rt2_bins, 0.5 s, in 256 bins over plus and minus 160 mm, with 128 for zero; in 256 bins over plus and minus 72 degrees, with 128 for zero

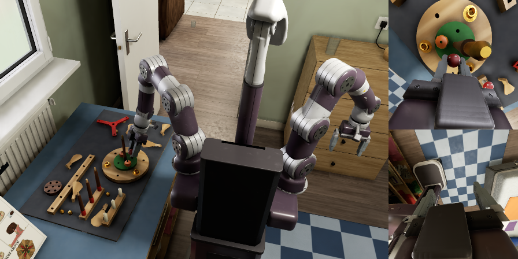R 238 -375 312, 0 0 -100, 0 -100 0, 94. L 226 504 87, -23 23 -95, 73 68 -1, 29. Base. Camera -796 49 1166, 75 13 -65, 21 -98 5

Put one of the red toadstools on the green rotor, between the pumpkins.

0 128 128 128 128 128 128 0 127 128 120 128 128 128 255 128 128 128
